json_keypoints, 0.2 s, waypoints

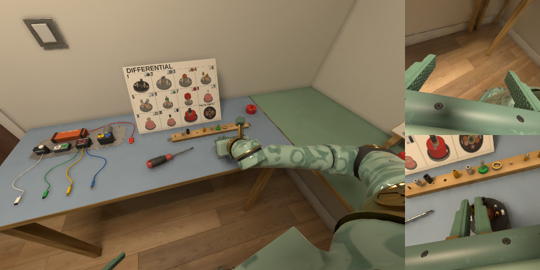R 499 -296 878, 82 -15 -56, -20 -98 -2, 9. L 290 134 698, 45 -73 -52, -82 -57 9, 110. Base. Camera 159 -37 1325, 63 -32 -71, -45 -89 0
{"right": {"points": [401.4, -277.8, 945.3, 502.1, -282.3, 878.7, 496.5, -310.4, 878.2]}, "left": {"points": [236.0, 221.7, 759.9, 237.1, 97.3, 703.7, 343.4, 171.4, 692.4]}, "base": [0.0, 0.0, 0.000]}

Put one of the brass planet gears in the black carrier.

{"right": {"points": [400.7, -277.6, 939.2, 501.4, -282.4, 872.6, 495.9, -309.9, 872.1]}, "left": {"points": [236.0, 222.0, 759.9, 237.1, 97.6, 703.7, 343.4, 171.7, 692.4]}, "base": [-0.1, 0.0, 0.000]}
